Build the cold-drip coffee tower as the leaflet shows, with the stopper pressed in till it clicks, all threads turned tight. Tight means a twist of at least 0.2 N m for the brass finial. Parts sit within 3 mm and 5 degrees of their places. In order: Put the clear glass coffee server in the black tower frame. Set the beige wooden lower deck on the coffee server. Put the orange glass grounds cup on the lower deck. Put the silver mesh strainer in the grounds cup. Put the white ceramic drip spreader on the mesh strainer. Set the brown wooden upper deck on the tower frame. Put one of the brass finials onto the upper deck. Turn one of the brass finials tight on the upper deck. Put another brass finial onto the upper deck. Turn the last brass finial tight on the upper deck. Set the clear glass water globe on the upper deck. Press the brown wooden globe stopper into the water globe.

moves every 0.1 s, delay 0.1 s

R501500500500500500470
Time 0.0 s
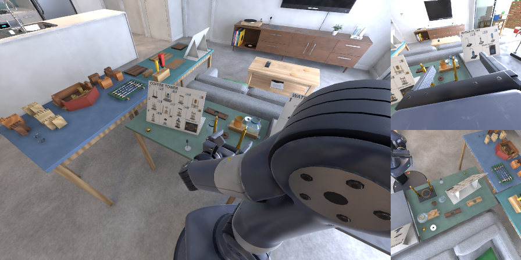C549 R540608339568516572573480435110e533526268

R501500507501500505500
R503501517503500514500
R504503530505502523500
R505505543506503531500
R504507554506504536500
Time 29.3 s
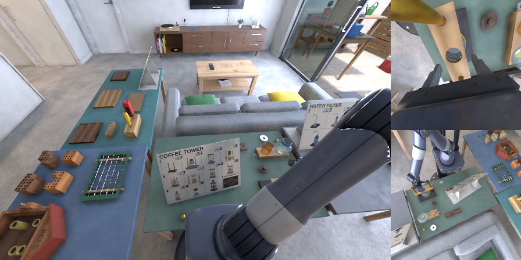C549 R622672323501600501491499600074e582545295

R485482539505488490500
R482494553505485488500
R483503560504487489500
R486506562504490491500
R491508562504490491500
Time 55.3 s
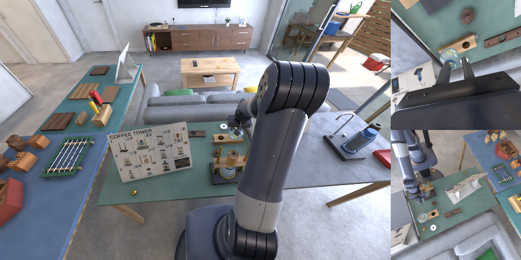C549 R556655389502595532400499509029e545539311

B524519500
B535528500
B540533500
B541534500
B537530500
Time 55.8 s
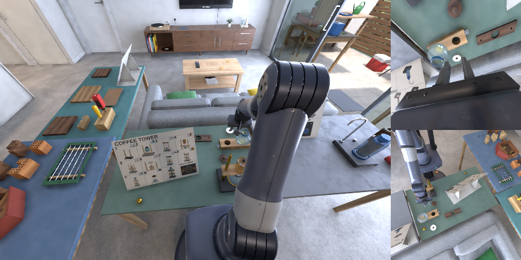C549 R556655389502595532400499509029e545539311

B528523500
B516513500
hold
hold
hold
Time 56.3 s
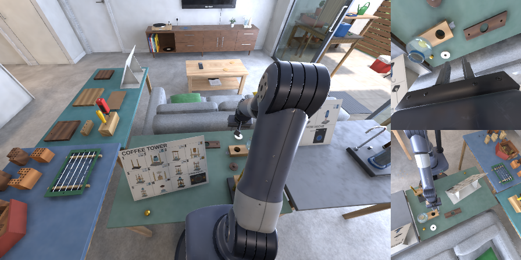C549 R557655389502595532400499509029e545539310

hold
R503508507501504499540
R508516515502509499540
R513526524502513498540
R517532531503517497536
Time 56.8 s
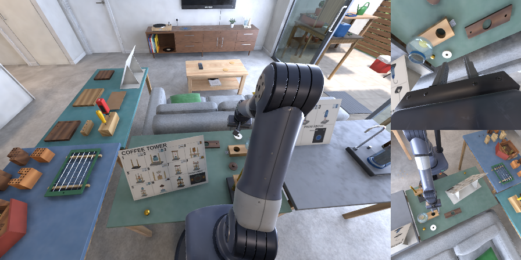C549 R558658392505594533401500515044e545542315

R518536534505519497500
R520539534506520497500
R522543531507520497500
R523544527508518498500
R522543521507516498500
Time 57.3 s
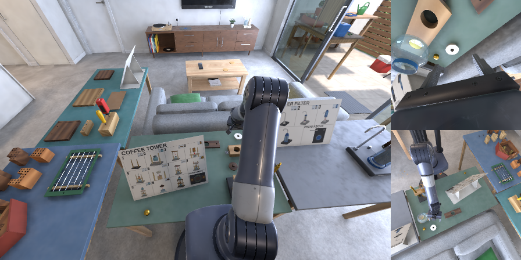C549 R568679409522591535412502548080e547560335

R520540516506513498500
R514532511504507499500
R509524506502503499500
R505512502
hold
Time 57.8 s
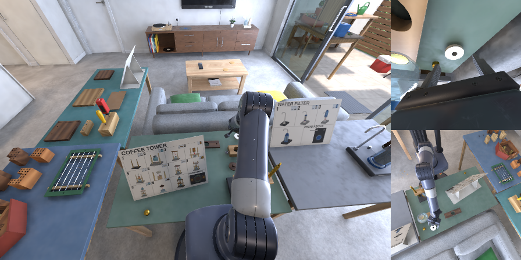C549 R577699418531587537423500564080e550579346

hold
hold
R503511503
R506521505500500501500
R507524505
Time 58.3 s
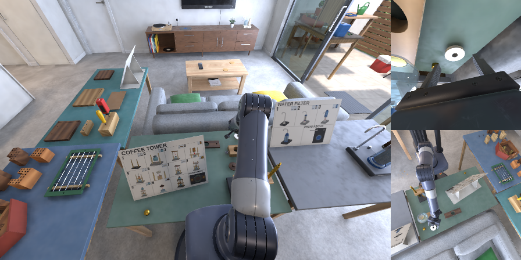C549 R578702419531587538423500564080e551582347

R505520505
R502512503
hold
hold
R500499499
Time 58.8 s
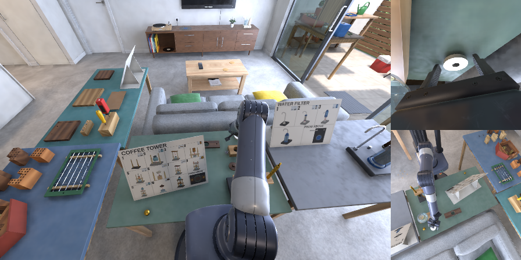C549 R580710421531588537423499564080e553590350

R500499499500500500460
R500499499500500500460
R500499499500500500460
R500499499501500500460
R500499499501500500460
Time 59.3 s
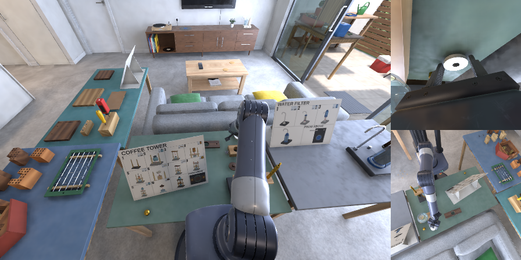C549 R580710420531588537423499564058e553590350

R501500499500500500460
R501500500500500500490
R500500500500500500490
R500500499500500500490
hold
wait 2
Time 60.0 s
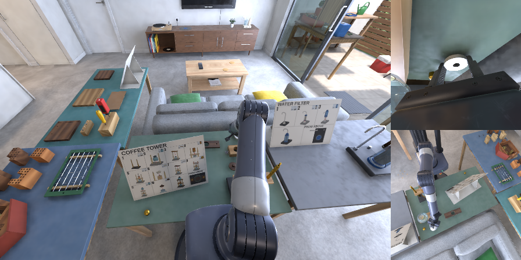C549 R580710421531587538423499564052e553590350

hold
R500486499
R500472499500499500500
R499457497500497500500
R497450493499495500500
R496446487498493501500
R497448479498491501500
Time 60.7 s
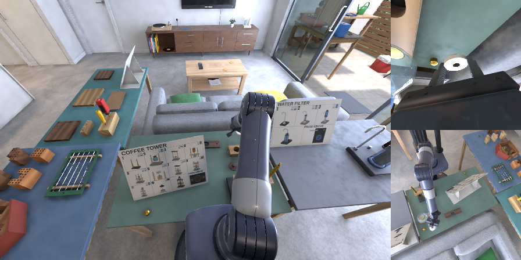C549 R579694419529587539420500561052e552576344

R498452471499490501500
R497456464499490501500
R497461459498490501500
R498466455498489500500
R498471452499489500500
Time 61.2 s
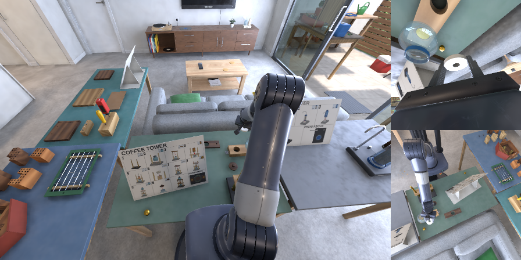C549 R577669403520589541411499545052e552552326

R499474450499490501500
R499476447499490501500
R498478447500489501500
R498479447500489500500
R498481447500489500500
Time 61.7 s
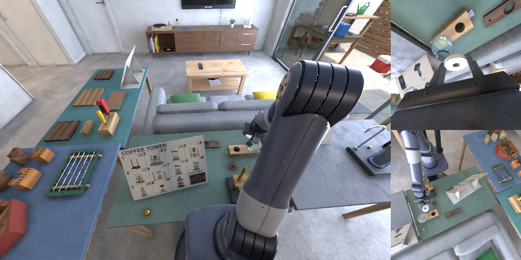C549 R576655377511589544404499527052e551536302

R498483446500488500500
R497485445500487500500
R497487444500486500500
R497490445501485501500
R496494447502485500500
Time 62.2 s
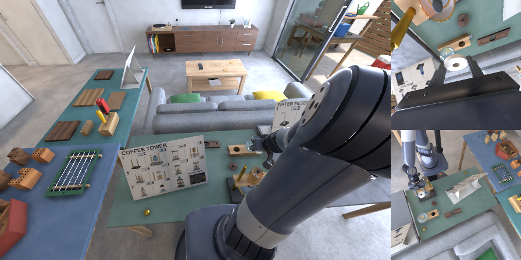C549 R575645348501589546400499504052e545527277

R495499451502486500500
R496506465501490500500
R499512481500494500500
R500510493
R500504498500499500500
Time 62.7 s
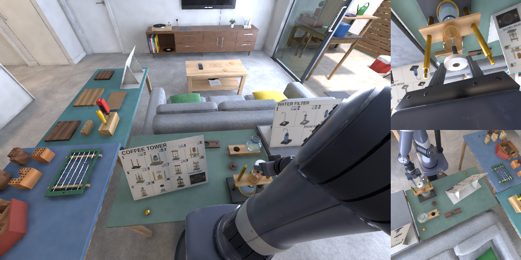C549 R573646327491587549401499483052e540526268

hold
hold
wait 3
R501501500
hold
R500500501
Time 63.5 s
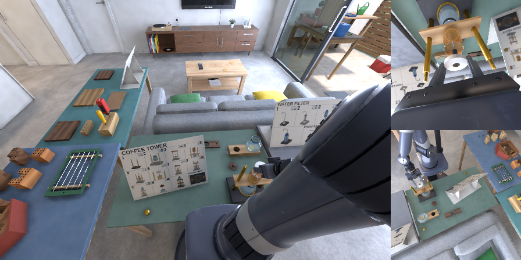C549 R573647326490587549402499482052e542526269

hold
hold
R499505500
R498512501
R499518501
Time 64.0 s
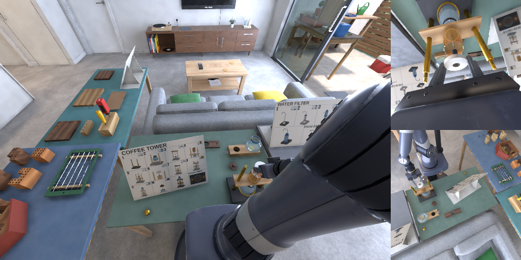C549 R573648327491587549402499482052e543526269

R500520500
R500518500
R500515500
R500508499
hold
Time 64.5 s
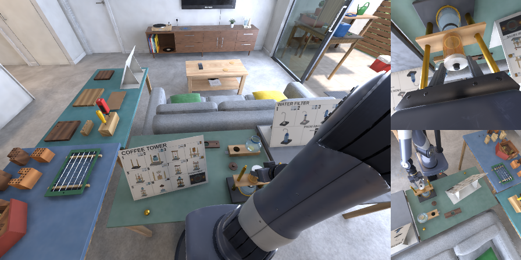C549 R573658327490587549402499482052e553529278

hold
hold
R500494501
R500484501
R500478501
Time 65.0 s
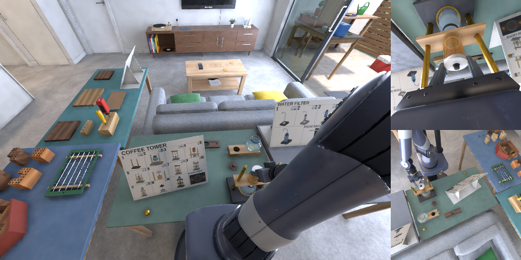C549 R573656327491587549402499482052e552528277

R500478499
R500487499
hold
hold
hold
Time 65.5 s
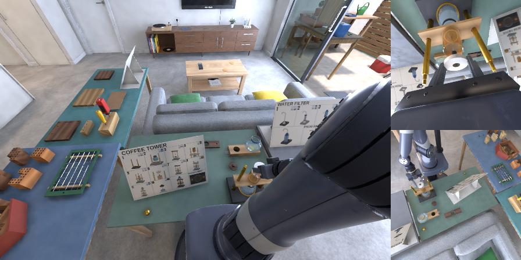C549 R573649327491587549402499482052e543526270

R500504501
R500510501
R501516501
R501519500
R500517499
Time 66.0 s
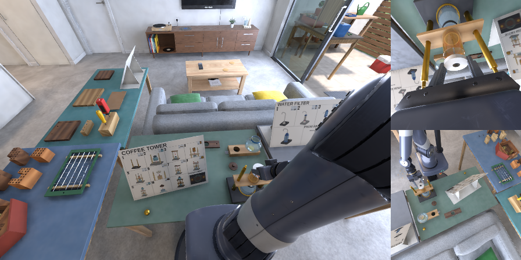C549 R573654327490587549402499482052e548527273

R500512499
R500506500
hold
R500504500
hold
R500502500
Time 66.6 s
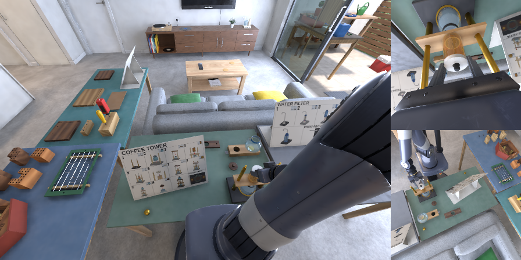C549 R573658327490586550402499482052e553529278

R500494500
R500484500
R500478500
R500479500
R500487500
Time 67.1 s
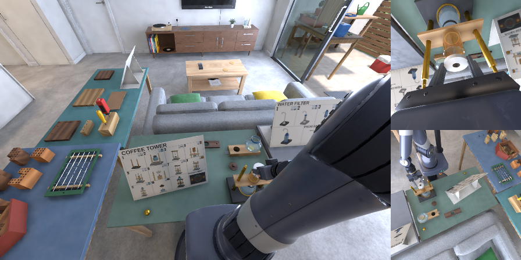C549 R573651327491587549402500482052e546527272

hold
hold
hold
R500504499495500499500
R500508499491500498500
R500514500493500499500
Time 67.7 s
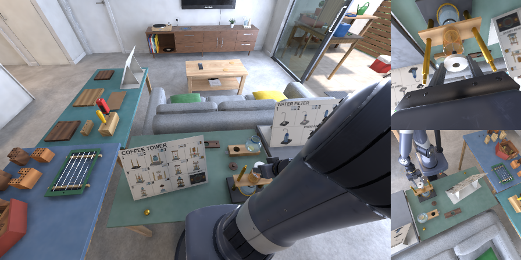C549 R573649327491588546402499482052e543526270

R500519500
R501519499
R501515499
R500508500
hold
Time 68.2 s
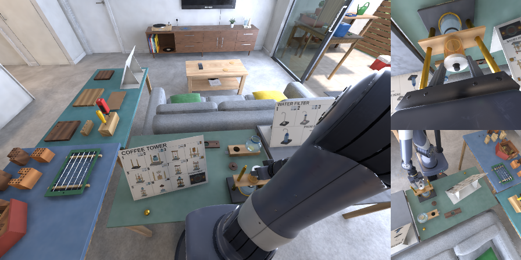C549 R573658326492591541402499482052e551528278

hold
R499502499
R499500499
R499501499
R499503500
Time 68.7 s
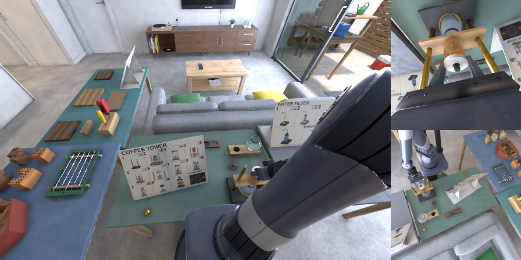C549 R573658326492591541402499482052e551528277

hold
hold
R499503500500500500521
hold
hold
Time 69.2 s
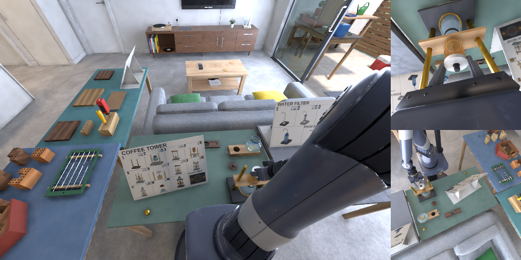C549 R573658326492591541402499482057e551528278

hold
hold
hold
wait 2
R501487496500500500511
R502472491
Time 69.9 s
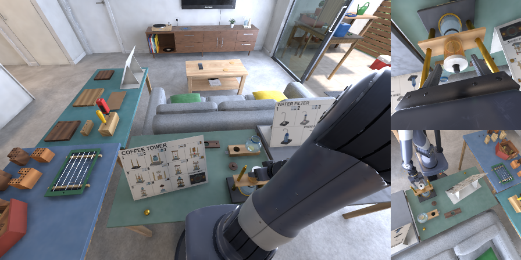C549 R573659326492591541402499482073e551528278

R500457487500499499500
R497449488
R492450499498504502500
R487460513496509504500
R484484531495514506500
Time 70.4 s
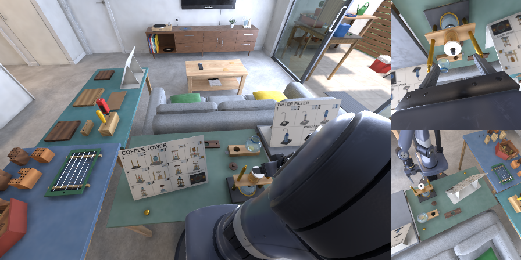C549 R572636322492591541401499484084e528527257

R482507543494518507500
R482523549494520507500
R481531550494520507500
R481534549494520506500
R482535549494520506500
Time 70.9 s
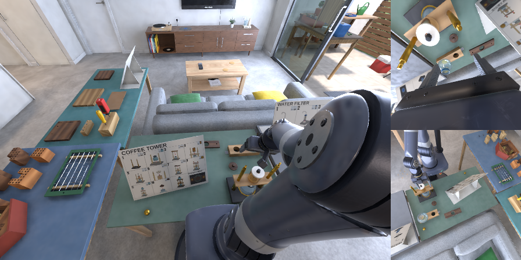C549 R562640343494595532402488517084e539526269

R482535549495520506500
R483535548495519505500
R482536548495520504500
R482535547495520504500
R481535547495521504500
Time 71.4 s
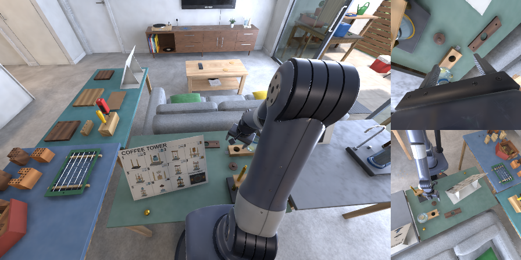C549 R552659369495597523417484553084e545536304

R480537547494522504500
R478537543494523503500
R475538539494526503500
R471540534493529502500
R468540528493531501500
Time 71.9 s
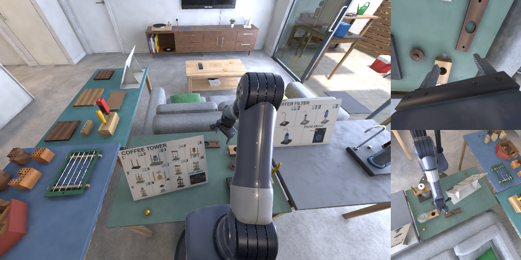C549 R540679394497599512448488585084e540556331

R464539520493532501500
R466534510494529500500
R477530503496520500500
R490524500498510500500
R498514500
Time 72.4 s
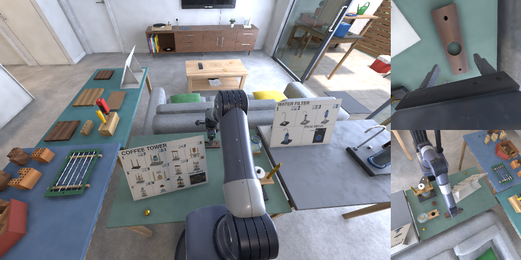C549 R524698403500600500497500600084e530577346

hold
R500499499
hold
R500501499
R501509500501499501500
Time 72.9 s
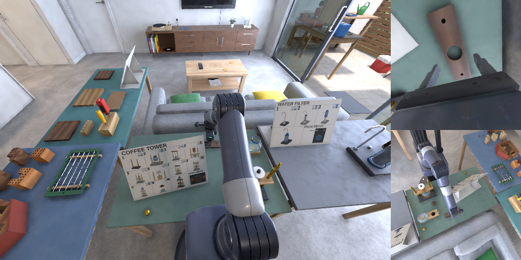C549 R523702403500600499500501600084e529580347

R501517500
R500520499501499500500
R500518499501499500500
R500511498
hold
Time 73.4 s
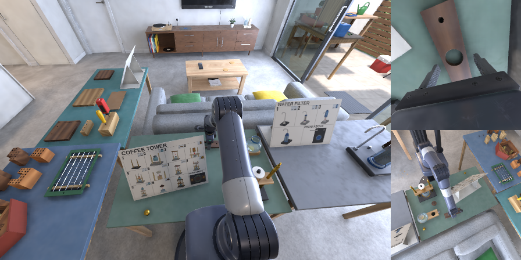C549 R523710403499600500498500600084e529586349

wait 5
R501499499
hold
hold
hold
R500499499500500500460
R500499499500500500460
R500499499500500500460
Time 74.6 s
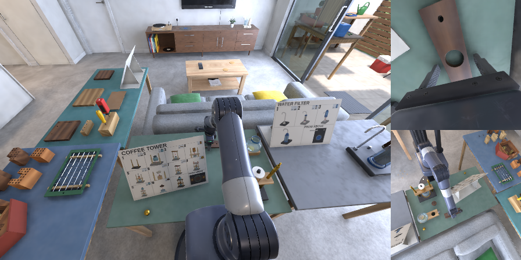C549 R523711402499600500498500600084e529586350

R500499499500500500460
R501499499500500500460
R501499499500500500460
R501499500500500500490
R500499500500500500490
